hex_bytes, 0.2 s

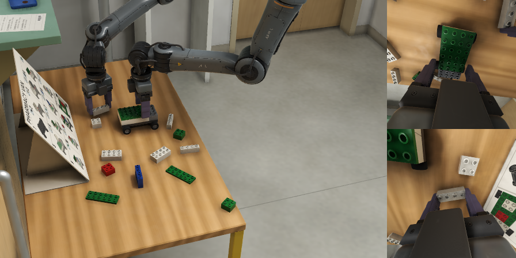R -301 1156 1585, 0 100 0, -82 0 -58, 62. L -141 1112 1529, 0 100 0, -30 0 95, 74. Base. Camera 1183, 2 62 79, 100 -3 0

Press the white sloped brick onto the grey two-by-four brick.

8407D57128018008AC7857D679576F7FF80183A702800800800
